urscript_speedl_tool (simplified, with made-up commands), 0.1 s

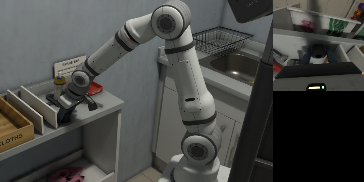R -224 706 1095, -37 90 22, -50 0 -86, 51. Camera 724, 4 47 88, 100 -7 0

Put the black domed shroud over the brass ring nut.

speedl(in_tool([-0.048, 0.001, -0.095, 0.00, 0.00, 0.00]), a=5)
rq_move(160)
